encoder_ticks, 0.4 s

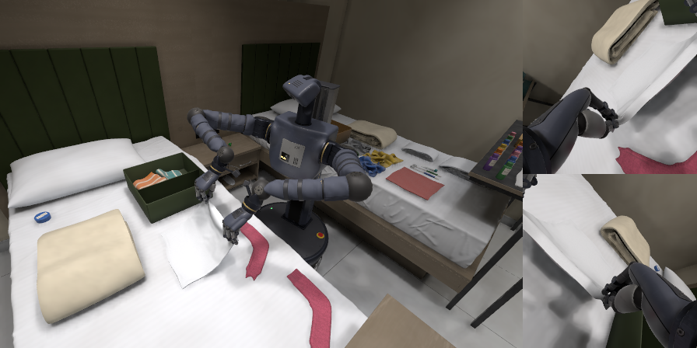R joints 104 47 -107 124 56 -82 88, 506 -183 715, -1 -10 -100, 99 -15 1, 0, tips 13 39 125, 22 51 126, 3 52 126, -12 47 122, -28 49 109. L joints 106 29 -111 101 67 -52 53, 585 53 715, 5 9 -99, -88 48 0, 0, tips 18 -40 125, 23 -54 127, 8 -51 126, -13 -47 122, -28 -49 110. Torso joints 415. Base. Camera 1055 478 1437, -68 -47 -56, -60 79 7
3228,2579,832,3455,2685,1112,3053,0,13,39,125,22,51,126,3,52,126,-12,47,122,-28,49,109,3252,2378,782,3194,2815,1454,2653,0,18,-40,125,23,-54,127,8,-51,126,-13,-47,122,-28,-49,110,415,0,0,2048

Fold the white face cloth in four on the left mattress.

3227,2575,833,3460,2688,1107,3058,0,21,81,100,18,26,113,5,38,119,-12,47,122,-27,50,109,3251,2383,781,3203,2811,1453,2656,0,21,-82,100,18,-25,113,5,-39,119,-13,-47,122,-28,-49,110,415,0,0,2048
